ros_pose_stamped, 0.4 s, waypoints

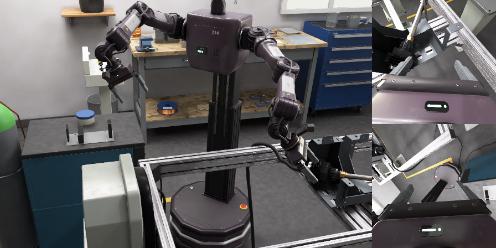R 597 -103 294, -30 41 -86, 31 -81 -50, 110. L 520 642 143, -21 67 -71, 97 22 -7, 110. Camera 1751 819 887, -77 -45 -44, -51 86 2
right_pose: {position: {x: 0.5972, y: -0.1034, z: 0.2939}, orientation: {x: -0.945, y: -0.192, z: 0.109, w: 0.241}}
right_gripper: {position: 0.1100}
left_pose: {position: {x: 0.5204, y: 0.6417, z: 0.1429}, orientation: {x: -0.588, y: -0.715, z: -0.208, w: 0.315}}
left_gripper: {position: 0.1100}

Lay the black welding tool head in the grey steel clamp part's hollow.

right_pose: {position: {x: 0.5976, y: -0.1035, z: 0.2933}, orientation: {x: -0.944, y: -0.193, z: 0.111, w: 0.242}}
left_pose: {position: {x: 0.5285, y: 0.6354, z: 0.1549}, orientation: {x: -0.598, y: -0.707, z: -0.211, w: 0.312}}
